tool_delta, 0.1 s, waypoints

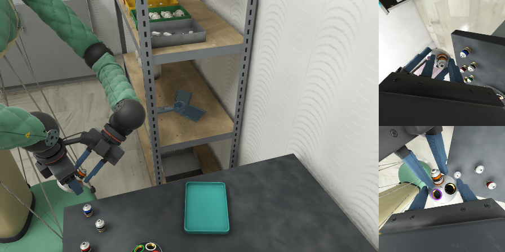R -317 608 541, 5 98 21, 65 13 -75, 70. L -297 608 566, -62 57 -53, 77 59 -27, 33. Camera 717, 0 62 79, 100 0 0

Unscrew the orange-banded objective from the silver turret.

R500500499499500501490 L500501501500500575500
